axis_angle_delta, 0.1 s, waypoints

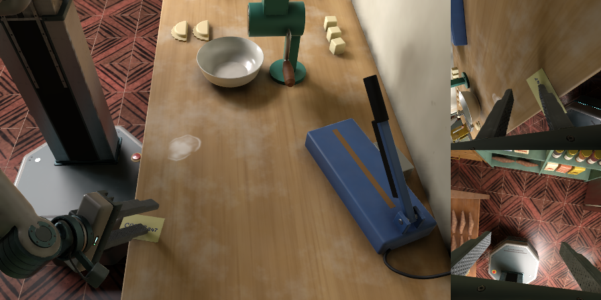R 656 -43 324, 0 0 -100, 0 -100 0, 128. L 560 404 35, -57 48 -67, 51 -43 -74, 47. Camera 985 566 753, -64 0 -77, 2 100 -2

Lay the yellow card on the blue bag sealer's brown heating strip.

right position: 0.0 0.0 0.0
left position: 1.0 -0.5 -0.4; rotation: -0.50 -0.71 0.51 0.9; gripper: 4.9
